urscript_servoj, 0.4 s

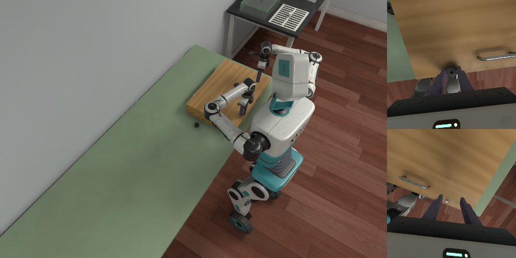R joints 94 74 -85 107 -86 99 9, 413 -386 177, 0 0 -100, 41 -91 0, 56. L joints 89 -6 -90 93 -91 91 109, 329 -111 118, 0 0 -100, 17 -99 0, 34. Torso joints 355. Base. Camera -254 994 1621, 39 -43 -81, -73 -68 0
servoj([1.6478, 1.2892, -1.4797, 1.8673, -1.5011, 1.7225, 0.1588]) # right
rq_move(144) # right
servoj([1.5543, -0.1084, -1.5643, 1.6190, -1.5853, 1.5816, 1.8980]) # left
rq_move(187) # left
set_torso([0.355])
set_base([0.000, 0.000, 0.0000])

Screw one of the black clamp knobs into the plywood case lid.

servoj([1.6478, 1.2887, -1.4796, 1.8664, -1.5009, 1.7229, 0.1585]) # right
servoj([1.5545, -0.1088, -1.5700, 1.6188, -1.5859, 1.5761, 1.5539]) # left
rq_move(255) # left
set_base([0.000, 0.000, -0.0001])
